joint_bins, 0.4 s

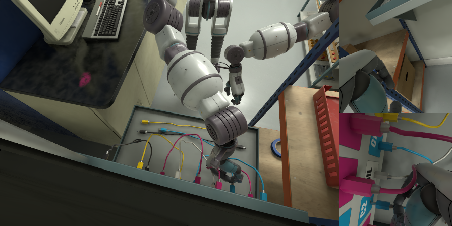R joints 72 -1 -57 42 48 -67 153, 929 136 907, 48 68 -55, -16 -55 -82, 0, tips 23 53 133, 27 70 136, 9 56 78. L joints 43 47 -86 115 2 -85 110, 454 177 703, 0 0 -100, -88 -48 0, 16, tips 24 -32 133, 25 -84 135, 9 -54 93. Torso joints 554. Base. Camera 1015 -30 1539, -45 -14 -88, -15 99 -7

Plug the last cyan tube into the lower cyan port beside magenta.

128 128 128 127 127 128 128 0 126 120 134 126 134 134 128 129 126 128 128 128 128 128 128 128 36 128 128 128 128 128 128 128 128 128 128 128 128 128
